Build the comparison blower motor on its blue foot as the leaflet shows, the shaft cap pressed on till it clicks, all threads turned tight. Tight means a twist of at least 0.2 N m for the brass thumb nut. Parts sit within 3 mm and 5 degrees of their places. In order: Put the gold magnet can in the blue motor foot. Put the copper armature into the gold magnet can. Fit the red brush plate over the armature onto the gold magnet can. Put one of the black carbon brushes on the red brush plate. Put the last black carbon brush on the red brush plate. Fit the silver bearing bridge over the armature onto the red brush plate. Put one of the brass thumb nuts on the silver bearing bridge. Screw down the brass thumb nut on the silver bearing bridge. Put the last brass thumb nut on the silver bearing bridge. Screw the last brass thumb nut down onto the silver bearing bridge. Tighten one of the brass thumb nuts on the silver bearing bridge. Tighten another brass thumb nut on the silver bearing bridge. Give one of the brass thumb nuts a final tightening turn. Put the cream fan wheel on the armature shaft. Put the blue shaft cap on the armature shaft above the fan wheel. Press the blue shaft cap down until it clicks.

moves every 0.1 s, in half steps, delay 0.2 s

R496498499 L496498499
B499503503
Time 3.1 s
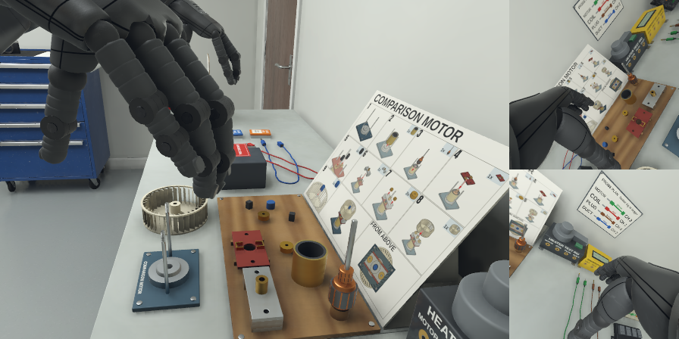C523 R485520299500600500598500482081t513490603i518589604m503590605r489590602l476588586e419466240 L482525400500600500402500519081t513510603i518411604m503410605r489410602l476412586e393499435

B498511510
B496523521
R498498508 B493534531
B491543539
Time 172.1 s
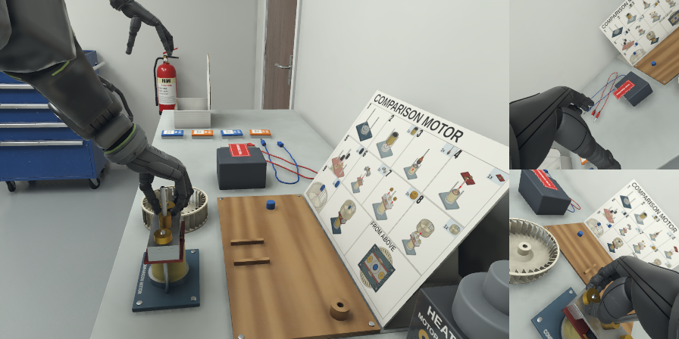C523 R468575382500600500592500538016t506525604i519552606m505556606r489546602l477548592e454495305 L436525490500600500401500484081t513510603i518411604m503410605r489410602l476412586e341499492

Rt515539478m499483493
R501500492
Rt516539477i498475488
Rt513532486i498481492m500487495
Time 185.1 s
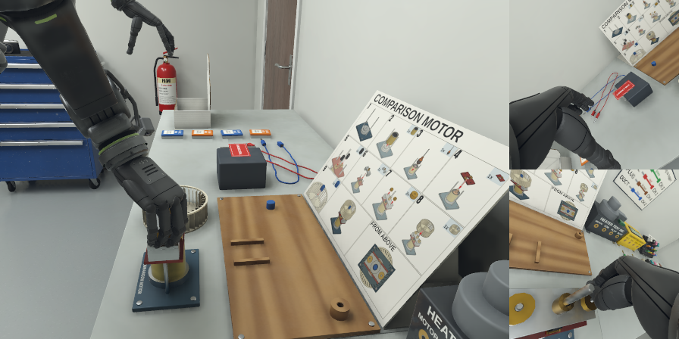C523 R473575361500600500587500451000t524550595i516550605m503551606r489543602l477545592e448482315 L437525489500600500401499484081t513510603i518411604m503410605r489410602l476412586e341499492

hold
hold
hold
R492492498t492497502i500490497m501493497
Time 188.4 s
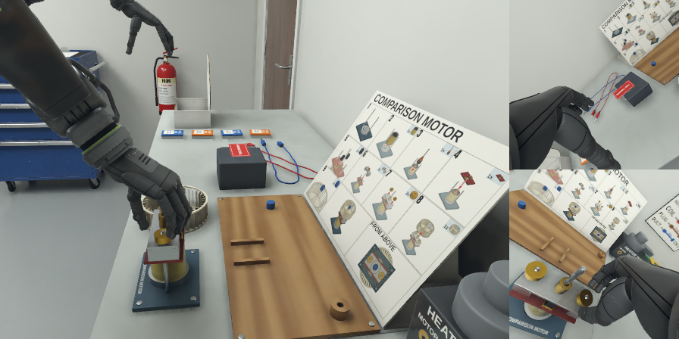C523 R471571361500600500600500500031t513518605i518561605m503561605r489562603l477563592e446484298 L437525489500600500401500484081t513510603i518411604m503410605r489410602l476412586e341499492

hold
hold
R499508496
R501516496
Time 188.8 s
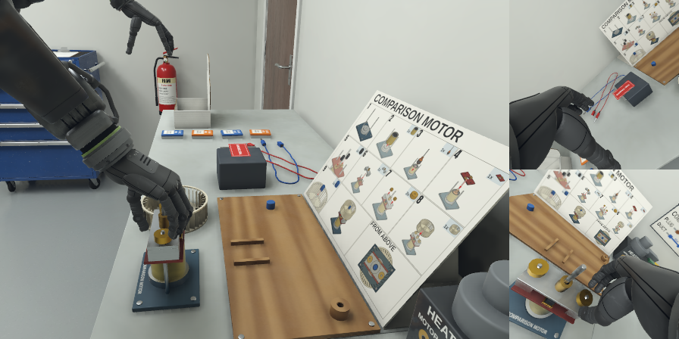C523 R471571361500600500600500505031t513518605i518561605m503561605r489562603l477563592e446486295 L437525489500600500401500484081t513510603i518411604m503410605r489410602l476412586e341500492

R503524497
R503524499
R501518498
R501508498
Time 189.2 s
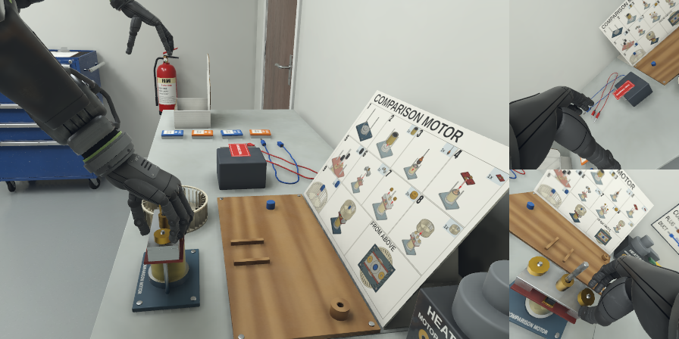C523 R471573361499600500600500504031t513518605i518561605m503561605r489562603l477563592e447488296 L437525489500600500401500484081t513510603i518411604m503410605r489410602l476412586e341500492

hold
hold
hold
hold
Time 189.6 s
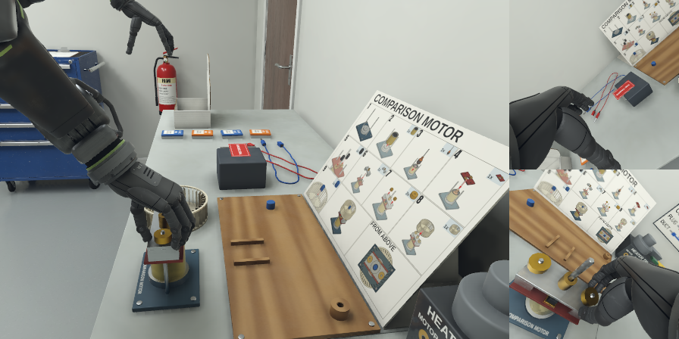C523 R471575361500600500600500504031t513518605i518561605m503561605r489562603l477563592e448489296 L437525489500600500401500484081t513510603i518411604m503410605r489410602l476412586e341500492

hold
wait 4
Rt500505500i500497500m500496500r500495500l500497500
Rt500507500i500496500m500495500r500494500l500496500
Ri500496500m500495500r500494500l500496500
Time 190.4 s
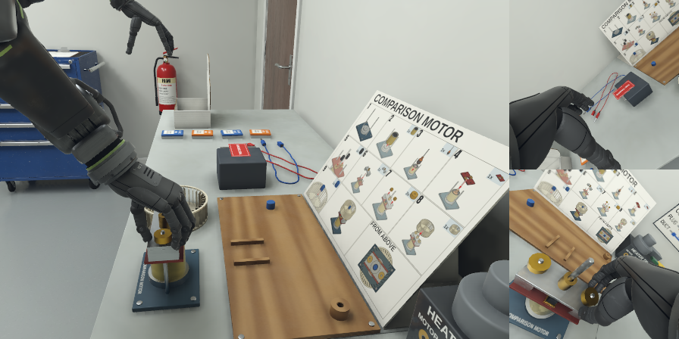C523 R472575361500600500600500504031t513518605i518561605m503561605r489562603l477563592e448489296 L437525489500600500401500484081t513510603i518411604m503410605r489410602l476412586e341500492

Rt500501500i500496500m500495500r500494500l500495500
Ri499500500m500495500r500494500l500495500
Rm500495500r500494500l500494500
Rt501513497i500494499m500498499r500497499
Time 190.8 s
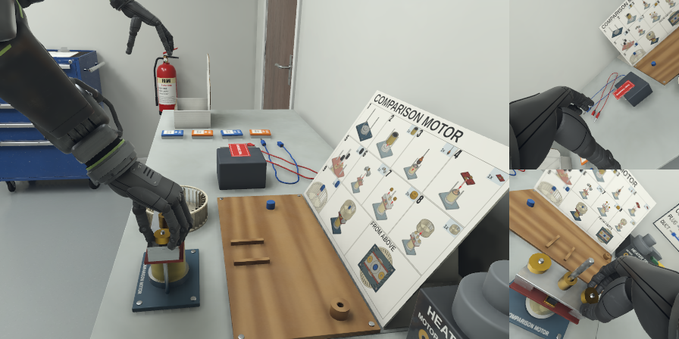C523 R471575361500600500600500504022t513522605i518557605m503556605r489555603l476558592e448489296 L437525489500600500401500484081t513510603i518411604m503410605r489410602l476412586e341500492

Rt503530489i500486496m500494497
Rt504533485i500484494m500493496
Rt504531486i499483494m500491496l501499500
Rt505533484i499481493m501490496r500499500l501498500
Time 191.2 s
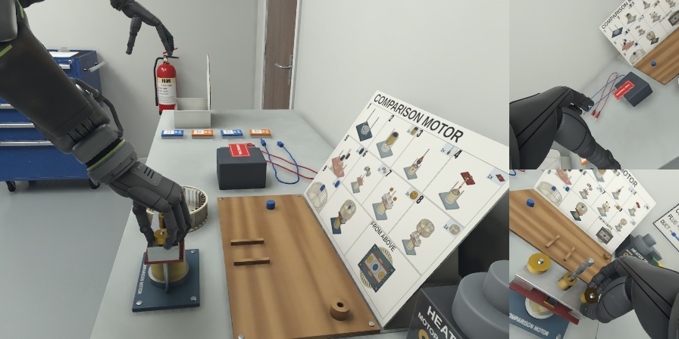C523 R471575361499600500600500504019t512524605i518556605m503554605r489550602l476553592e448489296 L437525489500600500401500484081t513510603i518411604m503410605r489410602l476412586e341500492

Rt506536481i499478492m501488495
R501498498500504500500t507539478i499476491m501487495
R501498498500518500500t507539477i498476490
R500498500500534500500
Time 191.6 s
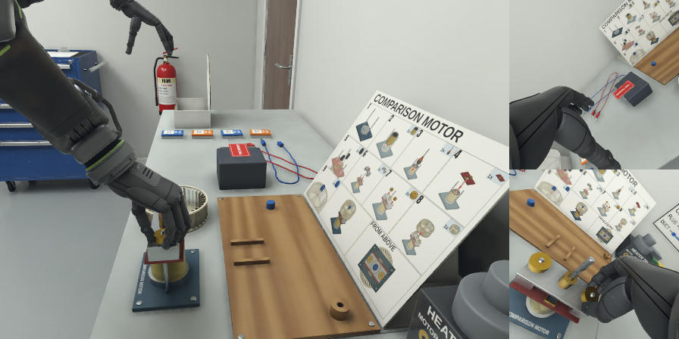C523 R471575361499600500600500504017t512525604i518556605m503555605r489549602l477551592e448489296 L437525489500600500401500484081t513510603i518411604m503410605r489410602l476412586e341500492

R502498501500544500500m501487494
R502498501501550498500e510488552
R503498499501550498500t511538477m501486493e502472564
R501498498500550500500e492458575
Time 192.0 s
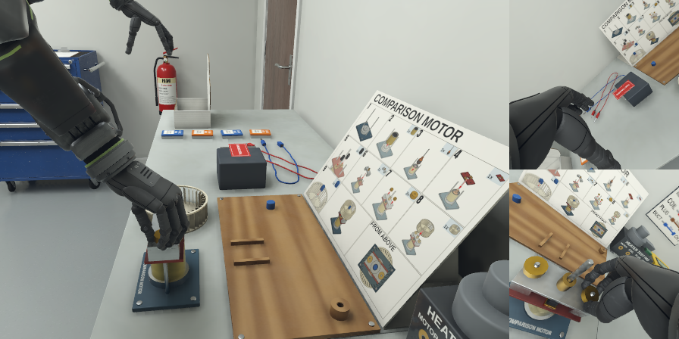C523 R471575361499600500599501490013t509527604i527550604m503554605r489549602l477551592e449490300 L436525489500600500401500484081t513510603i518411604m503410605r489410602l476412586e341500492

R501498496500550500500t515538477i490482490e488460574
R503498497500548500500e487466565
Rt517537477i491480489m501484493
R501498492500518500500
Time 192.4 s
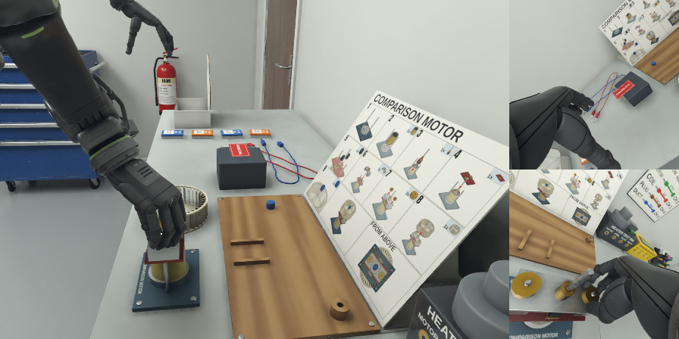C523 R471575361500600500593501463012t506528603i526550604m503555605r489549602l477551592e449484310 L436525489500600500401500484081t513510603i518411604m503410605r489410602l476412586e341499492

R501498492t519538477i495478490
hold
Rt520539476
Ri495477488
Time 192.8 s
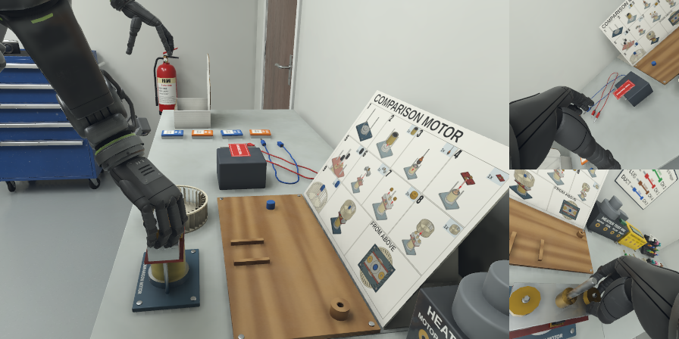C523 R471575362500600501587500451014t505527603i521552605m502556605r489549602l477551592e448482316 L437525490500600500401500484081t513510603i518411604m503410605r489410602l476412586e341499492

Rt517537478i494477488m502486494
Rt507518494i497489497m501494498
Rt497501500i502498500m500501500
Rt497500499i501500500m500502500r500501500l500501500
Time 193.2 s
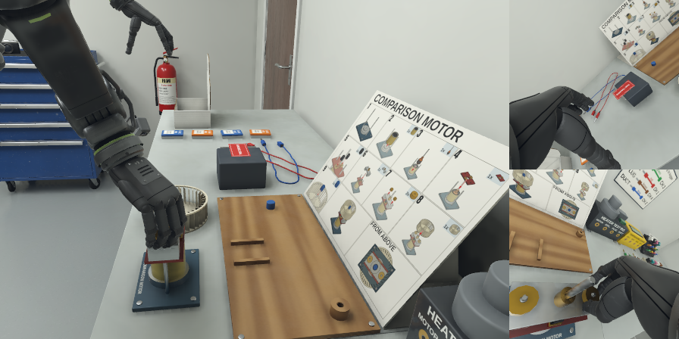C523 R471575361500600501587500451016t511526604i520555605m502554605r489549602l477551592e448482316 L436525489500600500401500484081t513510603i518411604m503410605r489410602l476412586e341499492

Rt498500499i501501499m500503500r500502500l500502500
Rt499500499i500502500m500503500r500503500l500503500
Rt499499499i501504500m500505500r500505500l500505500
R497498497t502493499i498507500m501507500r500510500l500511500
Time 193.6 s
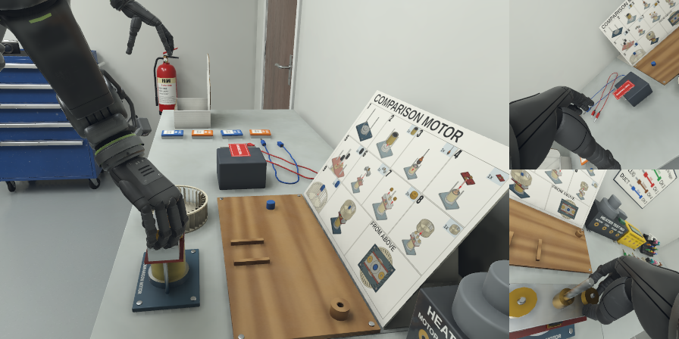C523 R472575361500600500587500450020t509523604i523555605m502556605r489550602l477551592e448482316 L437525489500600500401500484081t513510603i518411604m503410605r489410602l476412586e341499492

Rt503493500i497506500m501504500r500509500l500509500
Rt504495501i496503500m501501500l500507500
R499498497t502500501i497500500
R499482497
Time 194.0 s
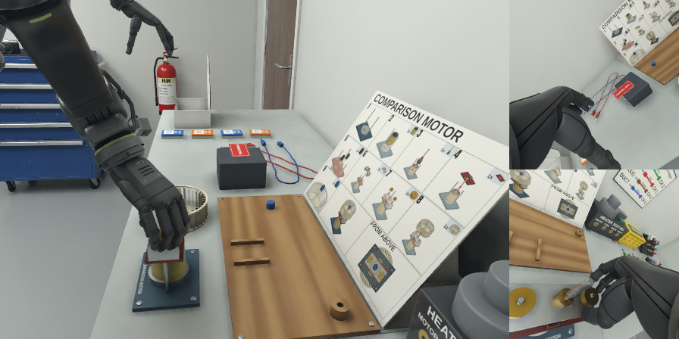C523 R471575361500600500587500450031t510518603i521561605m502562605r489559602l477561592e448482316 L437525489500600500401500484081t513510603i518411604m503410605r489410602l476412586e341499492

R499460497500498500500i499500500
R497430501500488500500t501501500i499500500
R496408505500474500500e455454458
R494404519500464500500
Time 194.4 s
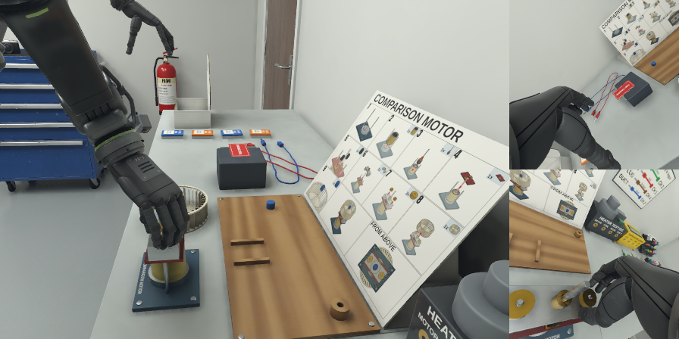C523 R472573361500600500587500450031t512517604i519561605m503561605r489561602l477564592e447481314 L437525489500600500401500484081t513510603i518411604m503410605r489410602l476412586e341499492

R492416537500458500500
R490442562500454500500
R487470584501454498500
R485494604501454498500e512502561
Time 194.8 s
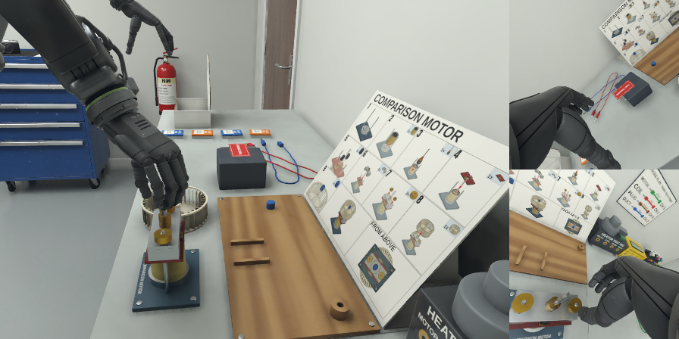C523 R471558364500600500594501466031t513517604i518561605m503561605r489561602l477564592e440474308 L436525489500600500401500484081t513510603i518411604m503410605r489410602l476412586e341499492

R481512616500454500500e519510578
R479520622502456501500e520518587
R478524623502456501500e522526587
R478526623502456501500e531544578
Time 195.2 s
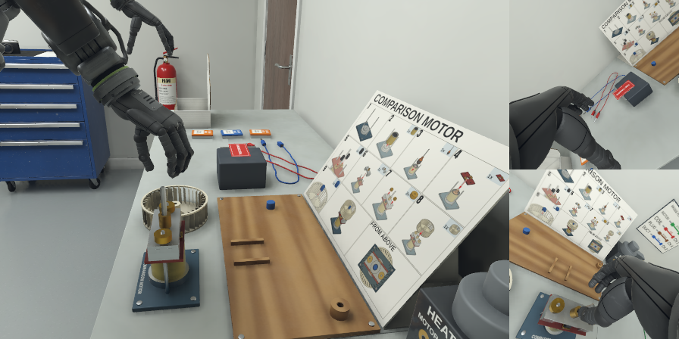C523 R469555380500600499600500491031t513517604i518561605m503561605r489561602l477564592e441473316 L437525489500600500401500484081t513510603i518411604m503410605r489410602l476412586e341499492

R478526623503456499500e535554574
R479528622503456499500e530556575
R480532618503456499500e524558575
R482548599502456501500e531572559
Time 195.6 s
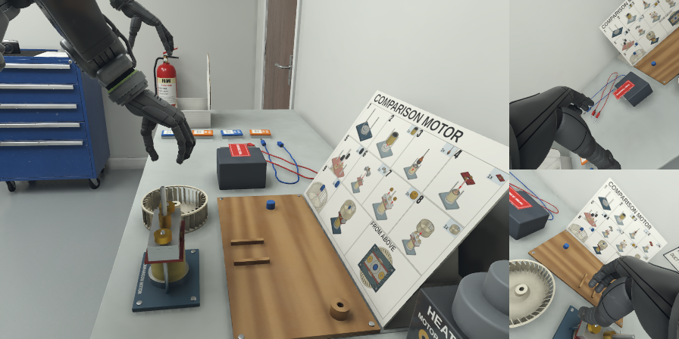C523 R466559401500600499599501517031t513517604i518561605m503561605r489561602l477564592e445479330 L437525489500600500401500484081t513510603i518411604m503410605r489410602l476412586e341499492

R485566573502458501500e538586538
R491578541502468501500e542594518
R496582518503480499500e539592509
R499576504e535590503
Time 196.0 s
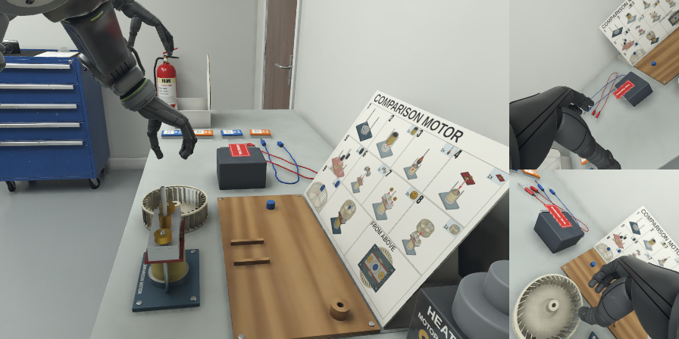C523 R463566418500600499591501540031t513517604i518561605m503561605r489561602l477564592e450490340 L436525489500600500401500484081t513510603i518411604m503410605r489410602l476412586e341499492

R498568499e525574502
R496548499502500501500
hold
hold
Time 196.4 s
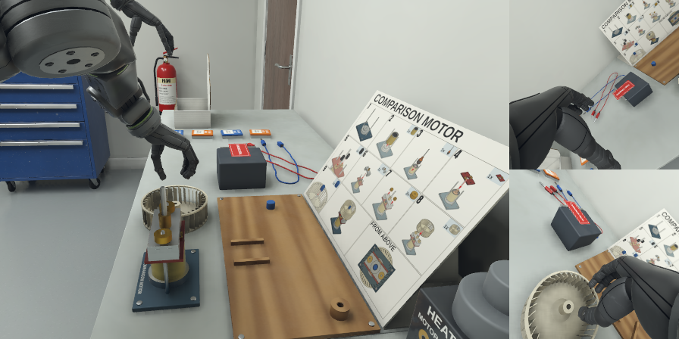C523 R463579421500600500588500548031t513517604i518561605m503561605r489561602l477564592e456504341 L437525489500600500401500484081t513510603i518411604m503410605r489410602l476412586e341499492

hold
hold
R499518496t500497500i500502500m501502500r500503500l500502500
R499536496e508534502
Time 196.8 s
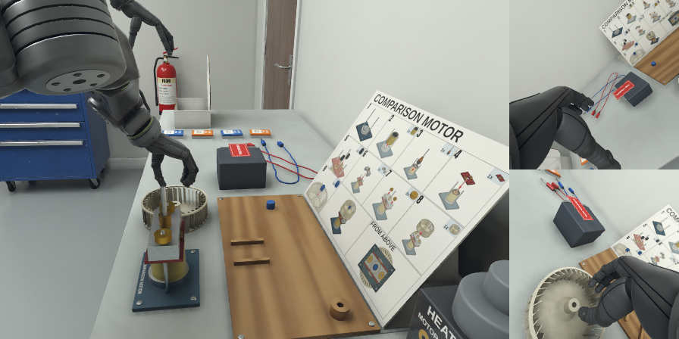C523 R463582421500600500588500548031t513517604i518561605m503561605r489561602l477564592e457507341 L437525489500600500401500484081t513510603i518411604m503410605r489410602l476412586e341500492

R499552497t500498500e512558502
R499556497e510558501
R499552497e507554504
R497546497e506550502
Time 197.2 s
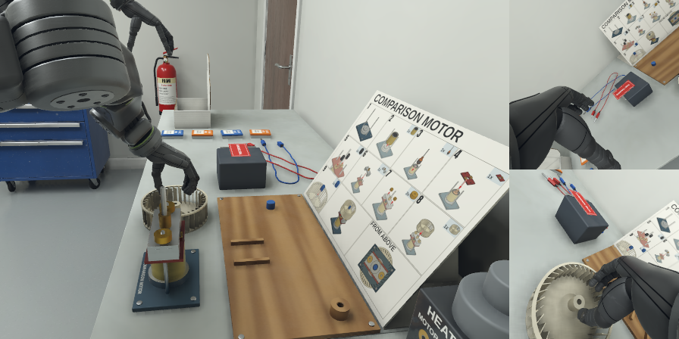C523 R463587421500600500588500548035t513515604i518563605m504563605r489564602l477565592e458511341 L437525489500600500401500484081t513510603i518411604m503410605r489410602l476412586e341499492

R497536497e506546496
R499528497e504542493
R499516497e503530497 Le502500501
hold
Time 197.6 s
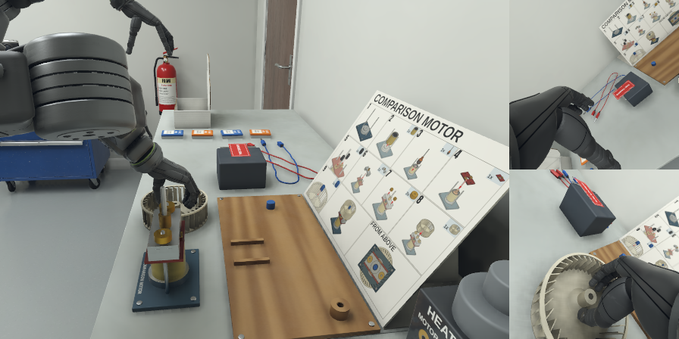C523 R463596420500600500588500548035t513515604i518563605m504563605r489564602l477565592e459520341 L437525489500600500401500484081t513510603i518411604m503410605r489410602l476412586e341499492

hold
hold
hold
hold
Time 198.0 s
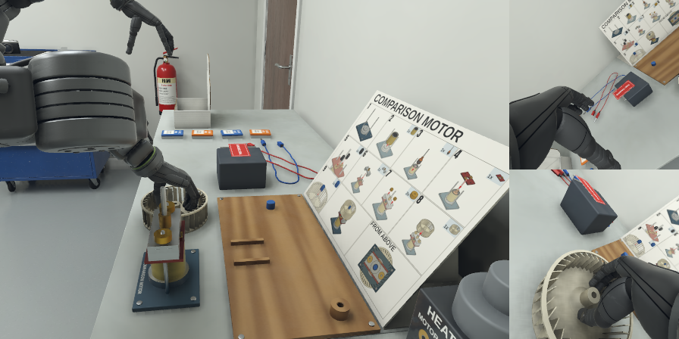C523 R463597420500600500588500548035t513515604i518563605m504563605r489564602l477565592e459524341 L437525489500600500401500484081t513510603i518411604m503410605r489410602l476412586e341499492

Rt500505500i500496500m500496500r500495500l500497500
hold
Rt500505500i500496500m500496500
Rt500504500i500496500m500496500r500496500l500497500
Rt500504500i500496500m500496500r500496500
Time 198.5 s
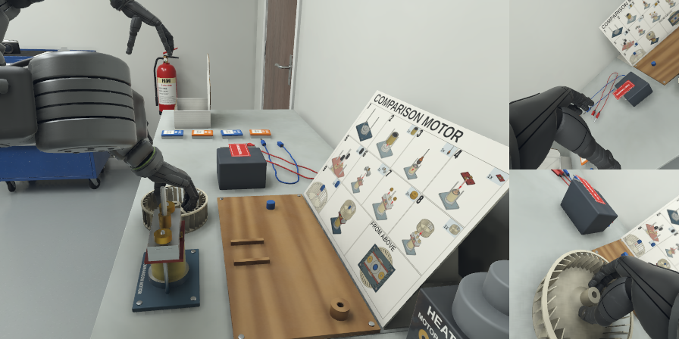C523 R463597420500600500588500548028t513519604i518560605m504560605r489560602l477563592e459524341 L437525489500600500401500484081t513510603i518411604m503410605r489410602l476412586e341499492

Rt500504500i500496500m500496500r500496500l500497500
Rt500504500i500496500m500496500r500496500l500496500
Rt500504500i500496500m500496500r500496500l500496499
Rt500501500i500501500m499496500r500496500l500495499
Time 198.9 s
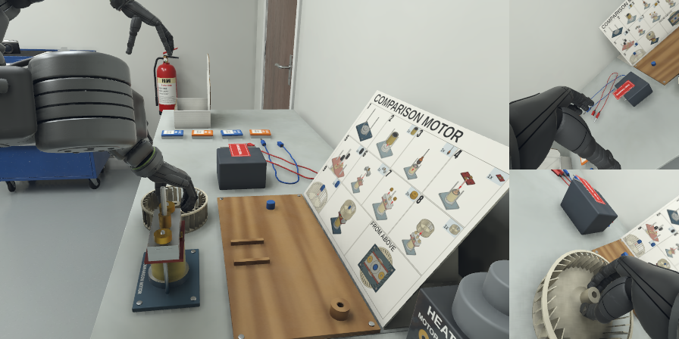C523 R463597420500600500588500548019t513523604i518556605m504555605r489555602l477560592e459524341 L437525489500600500401500484081t513510603i518411604m503410605r489410602l476412586e341499492

Rt500499500i500501500m500496500r500496500l500495500
R499500497t500504499i500497499m499500500r500496500l500494500
Rt501513496i500492498m500499499
hold
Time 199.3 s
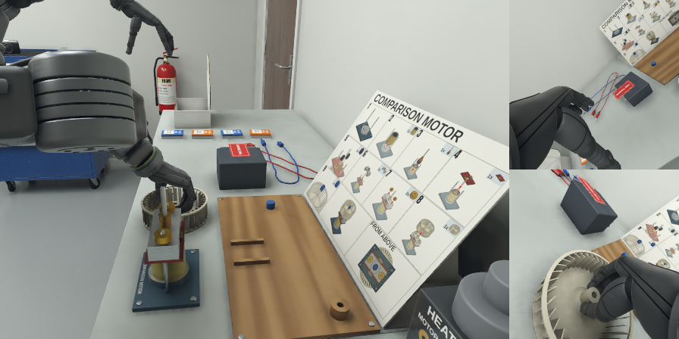C523 R463597420500600500588500548018t513524605i518556605m503552605r489551602l477554592e459524341 L437525489500600500401500484081t513510603i518411604m503410605r489410602l476412586e341499492

Rt501510497i499494499
R499488497t501511497i499492498m501497499
R499470497t501513496i499491497
R499454497
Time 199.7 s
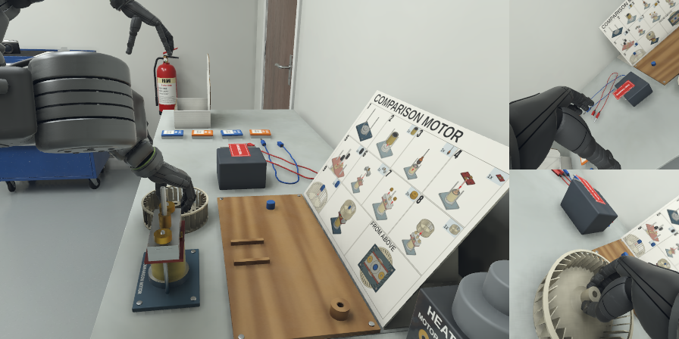C523 R463598420500600500588500548015t513526604i518555606m503553605r489548602l477550592e459524341 L437525489500600500401500484081t513510603i518411604m503410605r489410602l476412586e341499492

R498442499m500496498
R498438499t502514495i499490497
R498438499t502516495i499489497m500495498e497462497
R499438497t502518494i499488497e496458492
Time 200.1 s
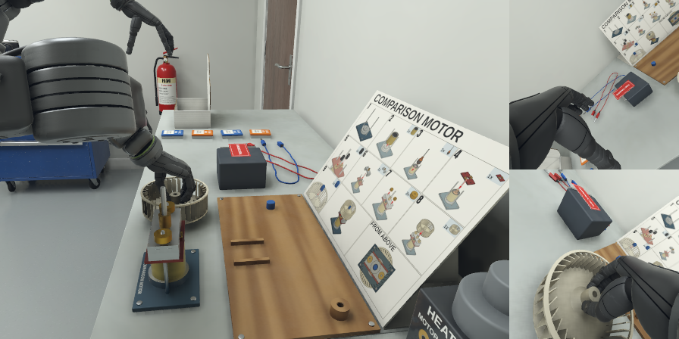C523 R463591420500600500588500548014t512527604i518555605m504553605r489548602l477550591e460520339 L437525489500600500401500484081t513510603i518411604m503410605r489410602l476412586e341499492

R499438497t502519493i499487496m500495498
R499438497t502518493
R499438497m501494498
R497434495
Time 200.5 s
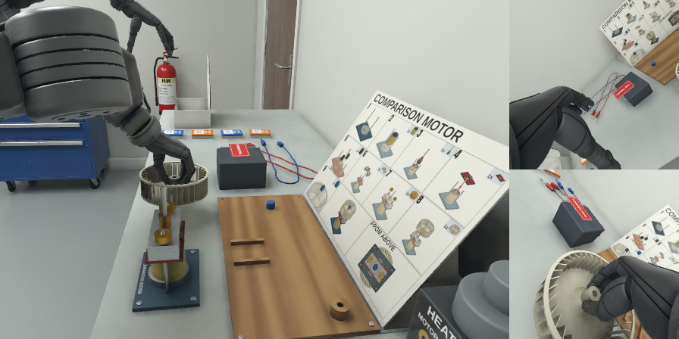C523 R463581420500600500588500548013t513528604i518555606m503553605r489548602l477550591e459514338 L437525489500600500401500484081t513510603i518411604m503410605r489410602l476412586e341499492

R498426493e488442492
R501416477e484426478
R504406455e484420453
R510410425e488436420
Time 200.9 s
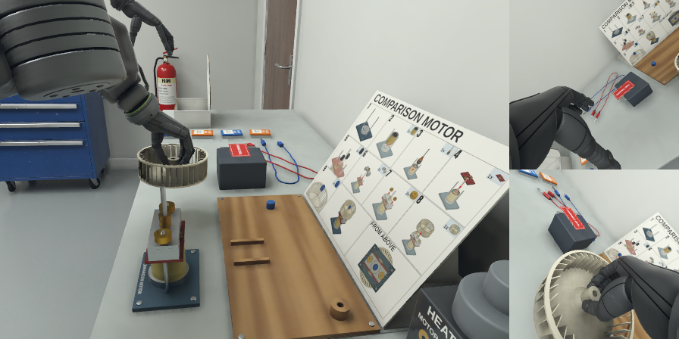C523 R463570420500600500588500548014t513528604i518555606m504553605r489548602l477550591e458508336 L437525489500600500401500484081t513510603i518411604m503410605r489410602l476412586e341499492

R514424399e484440396
R516444379e478446381
R517456371e473458371
R516460366e470476366
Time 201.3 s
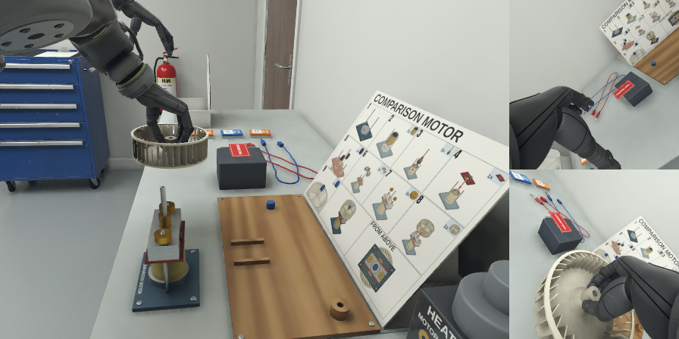C523 R465556408500600500588500548014t513528604i518555606m504553605r489548602l477550591e456496325 L437525489500600500401500484081t513510603i518411604m503410605r489410602l476412586e341499492

R516462366e465492362
R518468369e460504365
R516478375e457516374
R512498399e465522402
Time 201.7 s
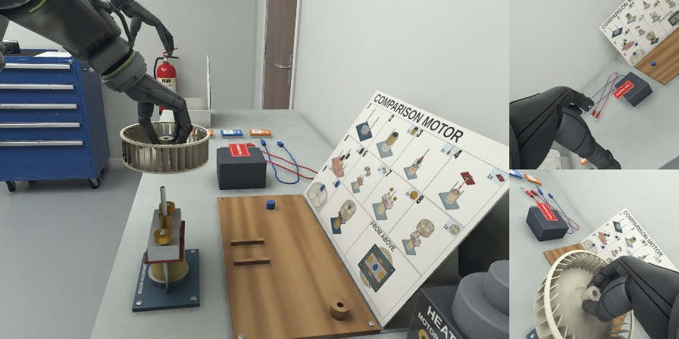C523 R468549387500600501588500548014t513528604i518555606m504553605r489548602l477550591e451490303 L437525489500600499401500484081t513510603i518411604m503410605r489410602l476412586e341499492

R507524435
R504534470t501517494
R501526490
hold
